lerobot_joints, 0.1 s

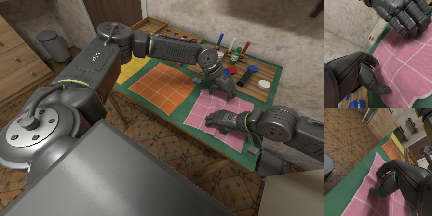R joints 85 42 -103 122 78 -40 -10, 395 -17 813, 11 1 -99, 0 100 1, 39, tips 13 16 104, 18 68 105, 3 67 105, -11 65 103, -23 66 92. L joints 86 35 -98 91 106 -40 -47, 543 30 832, 20 -7 -98, 0 100 -7, 65, tips 13 1 104, 18 -76 105, 4 -76 105, -11 -76 102, -24 -78 91. Torso joints 622. Base. Head 34 57. Camera 111 40 1278, 44 31 -84, 57 -82 0
{"right_j1.pos": 85.4, "right_j2.pos": 41.6, "right_j3.pos": -103.2, "right_j4.pos": 121.7, "right_j5.pos": 78.0, "right_j6.pos": -39.9, "right_j7.pos": -10.0, "right_grip.pos": 48, "right_thumb_x.pos": 12.6, "right_thumb_y.pos": 16.5, "right_thumb_z.pos": 104.0, "right_index_x.pos": 17.8, "right_index_y.pos": 68.4, "right_index_z.pos": 105.1, "right_middle_x.pos": 3.4, "right_middle_y.pos": 66.9, "right_middle_z.pos": 104.5, "right_ring_x.pos": -10.6, "right_ring_y.pos": 64.7, "right_ring_z.pos": 102.6, "right_little_x.pos": -23.4, "right_little_y.pos": 65.6, "right_little_z.pos": 91.6, "left_j1.pos": 85.6, "left_j2.pos": 35.0, "left_j3.pos": -98.3, "left_j4.pos": 91.4, "left_j5.pos": 106.1, "left_j6.pos": -40.0, "left_j7.pos": -47.4, "left_grip.pos": 80, "left_thumb_x.pos": 13.4, "left_thumb_y.pos": 1.1, "left_thumb_z.pos": 104.1, "left_index_x.pos": 17.6, "left_index_y.pos": -76.3, "left_index_z.pos": 105.1, "left_middle_x.pos": 3.7, "left_middle_y.pos": -76.4, "left_middle_z.pos": 105.5, "left_ring_x.pos": -10.8, "left_ring_y.pos": -76.5, "left_ring_z.pos": 102.5, "left_little_x.pos": -23.6, "left_little_y.pos": -78.1, "left_little_z.pos": 90.6, "t1.pos": 621.8, "forward.pos": 0.0, "left.pos": 0.0, "turn_left.pos": 0.0, "pan.pos": 34.4, "tilt.pos": 57.2}

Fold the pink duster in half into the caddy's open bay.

{"right_j1.pos": 85.2, "right_j2.pos": 41.6, "right_j3.pos": -103.4, "right_j4.pos": 121.6, "right_j5.pos": 77.9, "right_j6.pos": -39.9, "right_j7.pos": -10.0, "right_grip.pos": 45, "right_thumb_x.pos": 12.7, "right_thumb_y.pos": 15.5, "right_thumb_z.pos": 104.4, "right_index_x.pos": 17.8, "right_index_y.pos": 64.5, "right_index_z.pos": 104.9, "right_middle_x.pos": 3.3, "right_middle_y.pos": 65.2, "right_middle_z.pos": 104.8, "right_ring_x.pos": -10.6, "right_ring_y.pos": 60.3, "right_ring_z.pos": 102.6, "right_little_x.pos": -23.4, "right_little_y.pos": 62.0, "right_little_z.pos": 91.6, "left_j1.pos": 86.6, "left_j2.pos": 29.6, "left_j3.pos": -98.8, "left_j4.pos": 87.0, "left_j5.pos": 104.7, "left_j6.pos": -41.2, "left_j7.pos": -45.0, "left_grip.pos": 77, "left_thumb_x.pos": 12.8, "left_thumb_y.pos": -1.6, "left_thumb_z.pos": 104.7, "left_index_x.pos": 17.6, "left_index_y.pos": -76.5, "left_index_z.pos": 105.1, "left_middle_x.pos": 3.7, "left_middle_y.pos": -75.9, "left_middle_z.pos": 105.4, "left_ring_x.pos": -10.7, "left_ring_y.pos": -76.7, "left_ring_z.pos": 102.5, "left_little_x.pos": -23.6, "left_little_y.pos": -78.2, "left_little_z.pos": 90.7, "t1.pos": 621.7, "forward.pos": 0.0, "left.pos": -0.1, "turn_left.pos": 0.0, "pan.pos": 34.4, "tilt.pos": 57.2}
